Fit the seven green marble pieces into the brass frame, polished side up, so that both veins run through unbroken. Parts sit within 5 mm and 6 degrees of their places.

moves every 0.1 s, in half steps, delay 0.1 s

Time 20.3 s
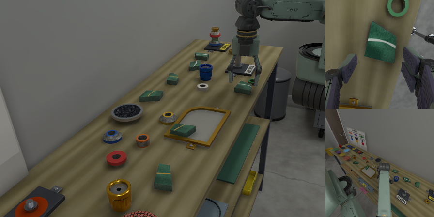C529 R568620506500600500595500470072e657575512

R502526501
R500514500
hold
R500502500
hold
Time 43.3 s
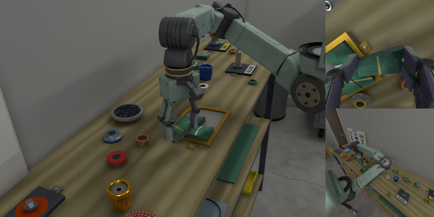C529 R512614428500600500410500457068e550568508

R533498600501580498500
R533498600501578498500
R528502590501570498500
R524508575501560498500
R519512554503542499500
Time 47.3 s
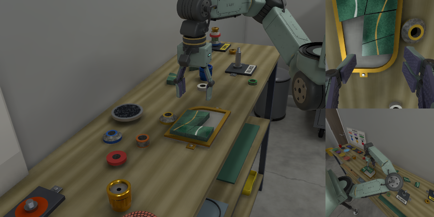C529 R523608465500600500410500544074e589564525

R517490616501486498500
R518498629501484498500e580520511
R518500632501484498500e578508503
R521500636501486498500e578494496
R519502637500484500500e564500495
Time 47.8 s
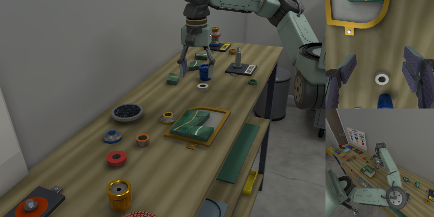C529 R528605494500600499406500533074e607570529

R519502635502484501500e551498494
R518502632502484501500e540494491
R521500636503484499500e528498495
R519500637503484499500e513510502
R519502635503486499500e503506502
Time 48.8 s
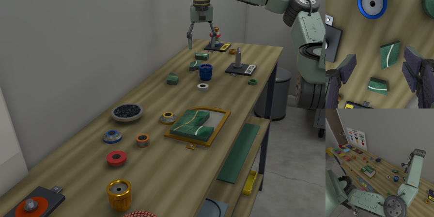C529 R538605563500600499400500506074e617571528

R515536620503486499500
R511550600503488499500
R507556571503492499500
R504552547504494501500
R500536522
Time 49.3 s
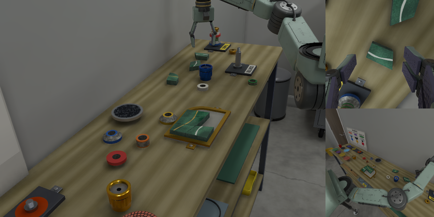C529 R543614591500600498400500495074e605577531

R499520509
hold
hold
hold
R500506500
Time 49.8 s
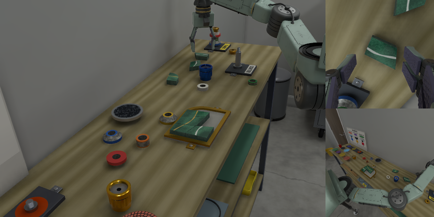C529 R543619594500600500400500493074e605579532

R499516502
R499528502
R498534499
R500528500
R500516500500502500500
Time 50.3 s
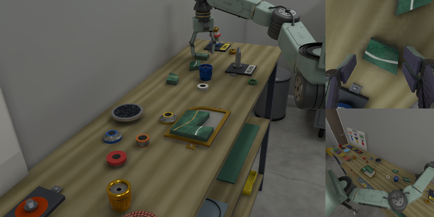C529 R543625594500600500400500493074e606582532

hold
hold
hold
R500500500500500500481
hold
hold
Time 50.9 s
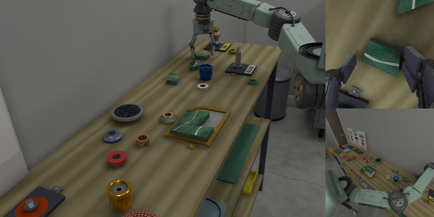C529 R543626594500600500400500494073e607583532

hold
hold
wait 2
R500500500500500500495
hold
hold
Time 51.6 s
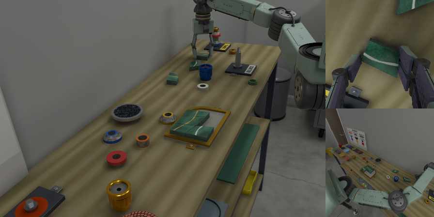C529 R543626594500600500400500494059e607583532

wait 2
R500496500
R500488500
R498468499500498500500
R497446493
R499426477500492500500
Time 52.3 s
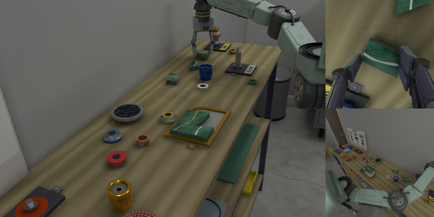C529 R542622594500600500400500494059e606581532

R501418457500486500500
R499420427500476500500
R498436401498468499500
R498458380498460499500
R497478367498456499500
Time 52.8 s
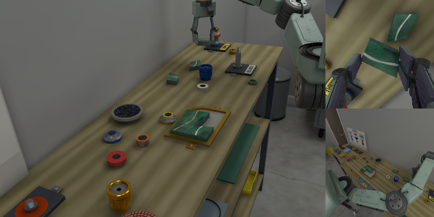C529 R542604577500600501403500474059e612572529

R497494364497456501500
R496498361497454501500
R498500362496456499500e539478483
R498500362497456498500e530472482
R497500360498454499500e518482488
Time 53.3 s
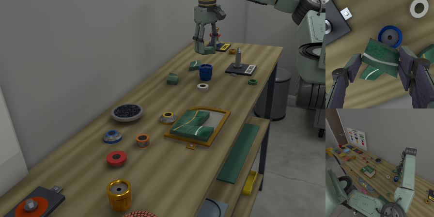C529 R541602542500600501420501440059e625570526

R496500361497454501500e507498497
R496500361496454499500e494498501
R494500360496454499500e482498505
R496502358497454501500e469496506
R496502361497456501500e459492506
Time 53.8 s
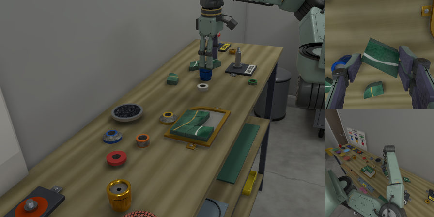C529 R540602507500600501451501413059e626566524

R496510361497454501500e447494507
R497522364498456499500e428506513
R496542378498460499500e425510514
R495554395497466501500
R496558422496474499500
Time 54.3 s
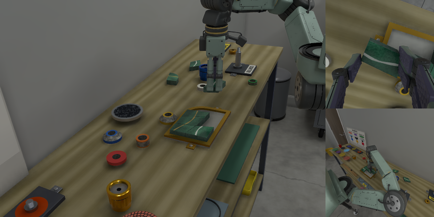C529 R540608474500600502486502401059e611566527

R498552450497484501500
R500536476497492501500
R500520490
hold
R498502499
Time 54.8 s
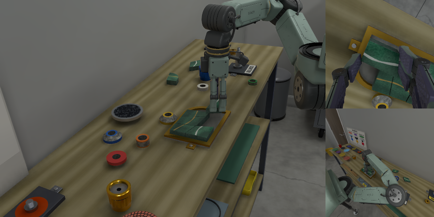C529 R539618465500600500496500400059e603568528

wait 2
R500500500
R500504500
R500510500
R500518500
R500524500
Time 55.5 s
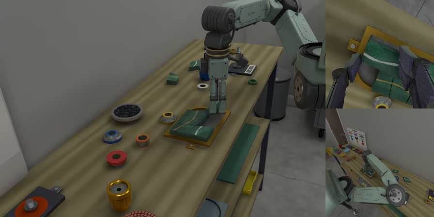C529 R539619465500600500496500400059e603569528

R500526500
R500522500
R500516500
R500508500e503498499
hold
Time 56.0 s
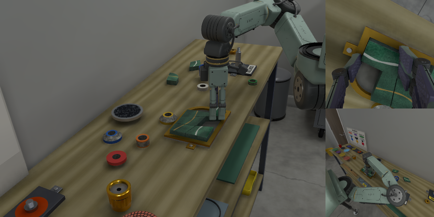C529 R539625465500600500496500400059e602571529

R500502500
hold
hold
R500502500500500500510
R500502500500500500507
R500502500
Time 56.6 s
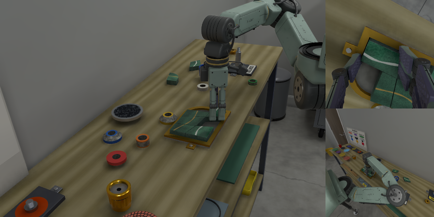C529 R539625465500600500496500400060e602570529

hold
hold
hold
R500494500
R499484502
R497464508500504500500
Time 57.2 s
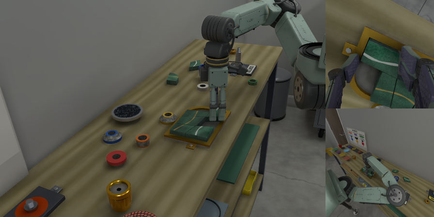C529 R539625465500600500496500400066e602570529

R492444519500512500491
R482432544500530500500
R472432568500546500500e533464484
R461450592500564500500e536464483
R453470611500576500500e526476487
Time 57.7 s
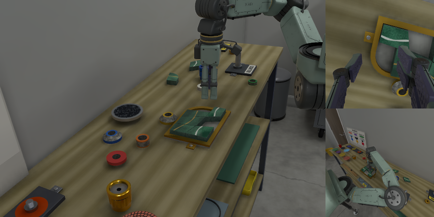C529 R535610475500600500472500404057e607565527

R452488620500580500500e506508502
R448496625501584498500e495508504
R449502620503584499500e488496499
R449502623503584499500e485484494
R448502625502584501500e474496499
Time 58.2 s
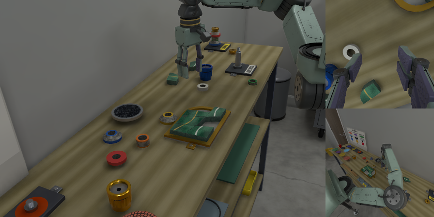C529 R522607505501600499415500447057e609563526

R448506625502584501500e463518508
R452518612503576502500e459524510
R460532594503564499500
R470542569503548499500
R479546541502530501500
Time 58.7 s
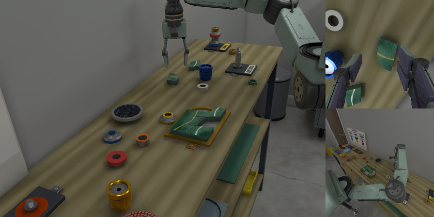C529 R511611534501600499400501510057e600566527

R489536519503514502500
R495522507
hold
hold
R498500499500500500500
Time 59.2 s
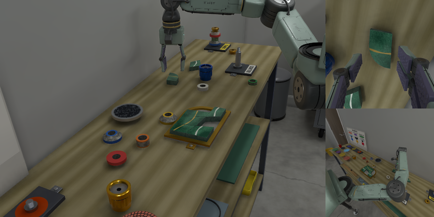C529 R509618538500600500402500519057e598569528

hold
hold
R500506500
R500514500
R500528500
R500536500
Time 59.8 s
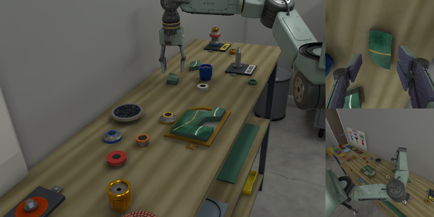C529 R509619538500600500402500519057e598570528

R500528500
R500516500
hold
hold
hold
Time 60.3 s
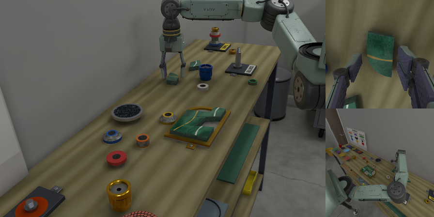C529 R509625538500600500402500519057e598572529

R500500500500500500480
hold
hold
hold
hold
R500500500500500500493
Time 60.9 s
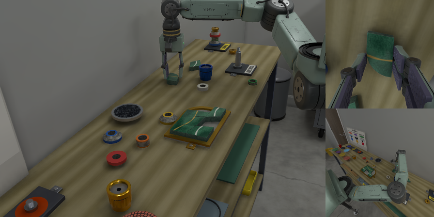C529 R509625538500600500402500519041e598572529

hold
hold
R500494500500500500504
R500488500
R500468500
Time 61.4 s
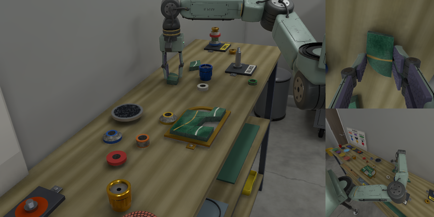C529 R509624538500600500402500519041e598572529

R501450496500496500500
R505430482500488500500
R511424464501478503500
R519430438501462503500
R526446413499446504500
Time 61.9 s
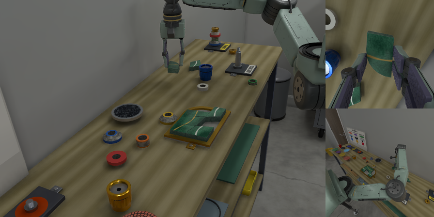C529 R510609533499600500400499508041e599566527

R532468393499434504500
R535486379497426505500
R538498371497422505500
R537500375495422504500
R539506374493422503500e496524509
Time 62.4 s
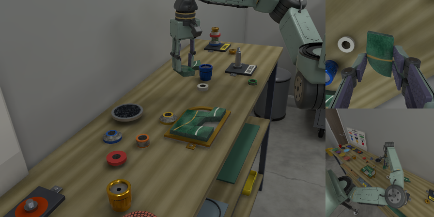C529 R519603504494600498414494449041e606566527

R537512375493424503500
R533528389493432503500
R528540407494444501500
R519548433494458501500
R511546456496472499500
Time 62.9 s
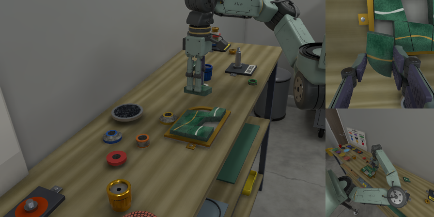C529 R527610476495600491457490410041e602574530

R504532481497488501500
R502518494
R501506498
hold
hold
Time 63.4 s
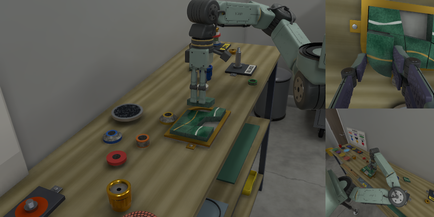C529 R528616472496599489465489407041e600579531

R500500500
R500504500
R500510500
R500518500
R500522500
R500524500
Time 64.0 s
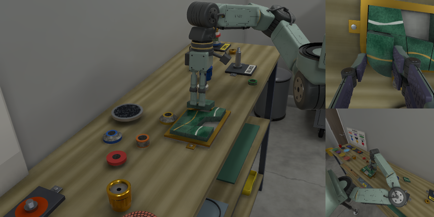C529 R528618472496599490465489407041e600580532

R500522500
R500516500
R502508501
hold
R500500500
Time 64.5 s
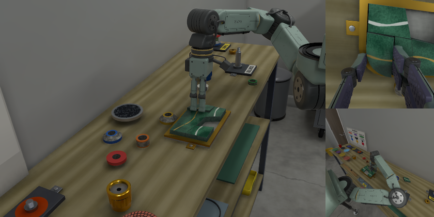C529 R528623472496599489465489407041e600582532

hold
hold
hold
R500500500500500500510
R500500500500500500506
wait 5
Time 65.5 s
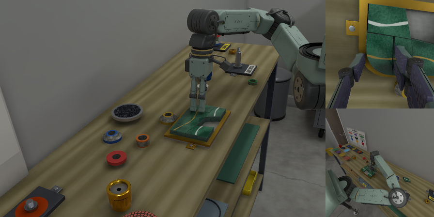C529 R528623472496599489465489407047e600582532

hold
R501494503e506492499
R502486511500504500500
R501468530501512498500
R501452552501520498513
R503440577503532499500
R507440599504540498500
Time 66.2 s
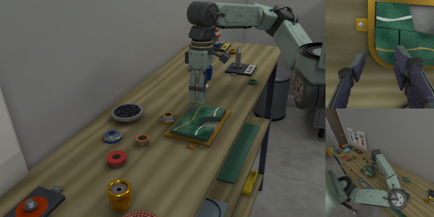C529 R528617478495599490457489410048e604579532

R506452618504548498500
R505470627502552497500e551480489
R505486630502554497500
R506496628505552496500
R506502633505552496500
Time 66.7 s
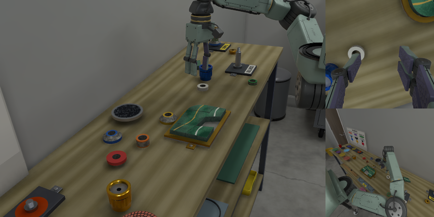C529 R530606507494600494425492435060e617574529

R506502628505552496500
R507502631503554495500
R505502630503552495500
R505506627503550495500
R504512624503550495500
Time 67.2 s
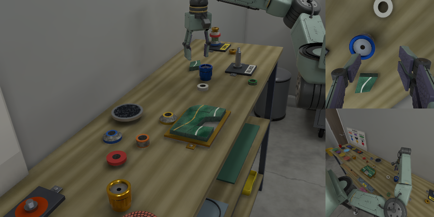C529 R531606541497600498403497476060e618573528

R503526609502544497500
R502540592502538497500
R501548566504526498500
R500546542503516499500
R498532518
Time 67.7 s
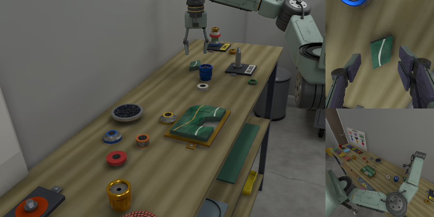C529 R533613566500600499401500512060e612575530

R498518506
hold
hold
R498500499500502500500
hold
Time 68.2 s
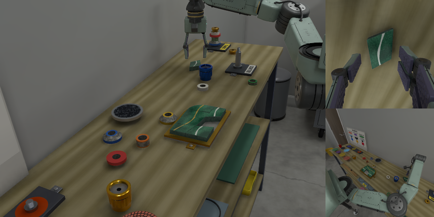C529 R533618569500600500401500514060e612577531

hold
R500508500
R500516500
R500528500
R500534500
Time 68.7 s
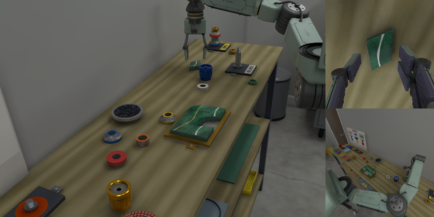C529 R533619569500600500401500515060e612577531

R500528500
R500516500
R500504500
hold
R500500500
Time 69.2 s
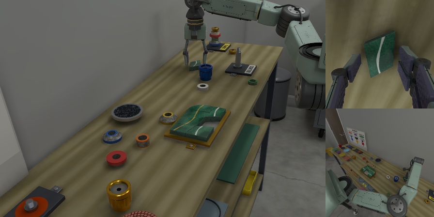C529 R533625569500600500401500515060e613580531

hold
R500500500500500500480
hold
hold
hold
hold
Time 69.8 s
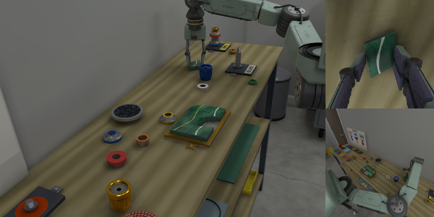C529 R533625569500600500401500515044e613580531

hold
R500500500500500500493
R500500500500500500504
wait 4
R500496500
R500490500
R500470500
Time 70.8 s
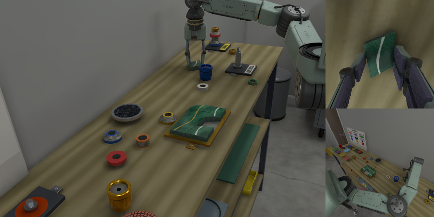C529 R533624569500600500401500515044e613580531

R499452497
R499430487
R501420474500502500500
R501420450502506501500
R501432425502508501500
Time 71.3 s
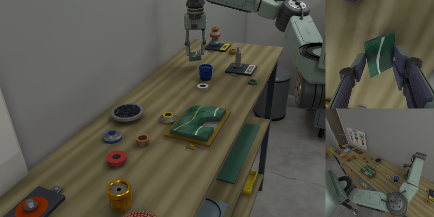C529 R533611566500600500401500516044e612574530

R502454399501510503500
R501472382498514503500e539470483
R503490373498514503500
R502496367498514503500
R502500367498514503500
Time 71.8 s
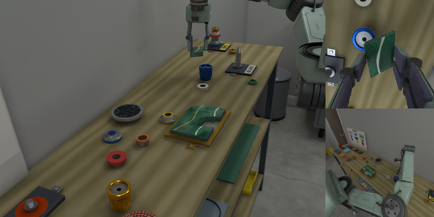C529 R533600541497600502403497526044e620565525

R503500366498516503500
R503500369501514503500e501492496
R502500367501514503500e490498500
R500500366498514503500e476498503
R502500367498516503500e465496505
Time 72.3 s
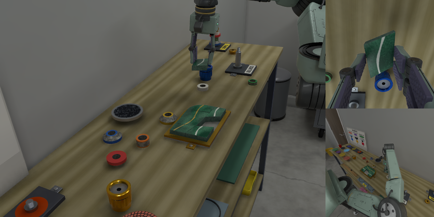C529 R533600507494600504407493537044e622561523

R500500369499514504500e452494506
R501504365501514503500e433498509
R502512367501514503500e414502509
R501524375499514502500e406504506
R502540387498512503500e405506500
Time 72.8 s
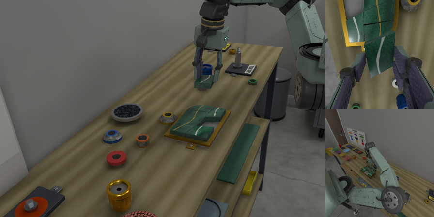C529 R534601473492600506413490549044e608560524

R501552403499510502500e402518501
R501554432499508502500e424522501
R499550456e442528504
R499532480499502502500e464530507
R500518493e475528507
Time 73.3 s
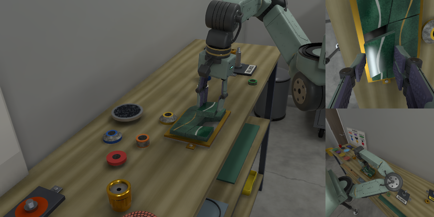C529 R534613452491599507418489556044e587563524

Re489516505
hold
hold
R500502500
R498504499
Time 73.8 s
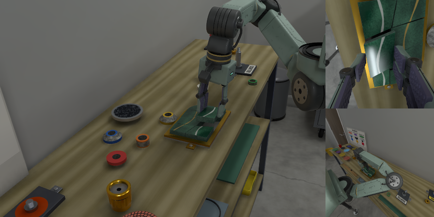C529 R534616451491599507418489556044e584567525

R498510499
R500516500
R500524500
R500524500
R501520498498500499500
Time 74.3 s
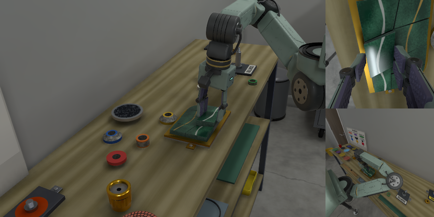C529 R534620451491599507418489556044e584568525

R500514500
R500508500
hold
R500500500
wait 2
R500500500500500500510
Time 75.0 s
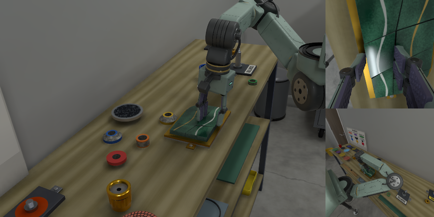C529 R534623451491599506418489556044e583569526

R500500500500500500506
hold
hold
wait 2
R500496500
R500490500
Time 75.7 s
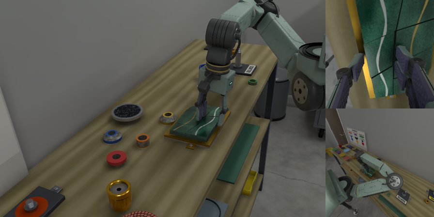C529 R534623451491599506418489556050e583569526

R500476500
R503460499500500500540
R507440500500500500540
R514426497499502497540
R529418496496502492540
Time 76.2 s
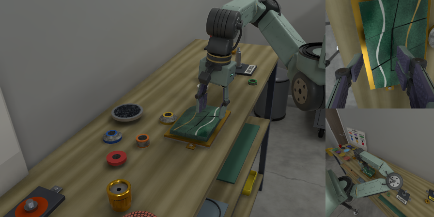C529 R534615451491599506418489556056e585566525

R542418495494500491540
R548432497492500490540
R547446496494500488539
R531470497
R516486499499500494500
